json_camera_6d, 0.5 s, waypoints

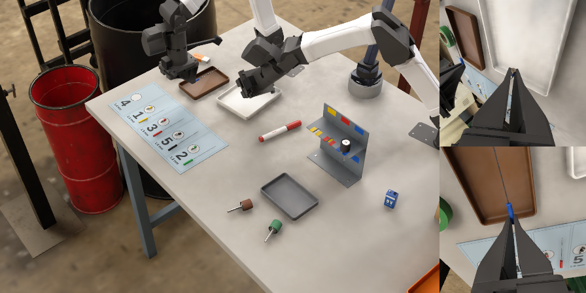R -82 -203 1791, 4 73 68, 60 52 -60, 5. L 98 -165 1725, -49 31 82, 40 91 -11, 6. Camera 1175, -5 -70 -71
{"right": {"position": [-0.082, -0.203, 1.791], "rotation": [0.796, -0.432, 0.423, 0.604, 0.524, -0.601], "gripper": 0.005}, "left": {"position": [0.098, -0.165, 1.725], "rotation": [0.773, -0.279, 0.569, 0.405, 0.908, -0.106], "gripper": 0.006}}

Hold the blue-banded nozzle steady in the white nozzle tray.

{"right": {"position": [-0.084, -0.201, 1.796], "rotation": [0.791, -0.432, 0.432, 0.611, 0.527, -0.591], "gripper": 0.002}, "left": {"position": [0.098, -0.165, 1.725], "rotation": [0.774, -0.279, 0.569, 0.406, 0.908, -0.106], "gripper": 0.003}}
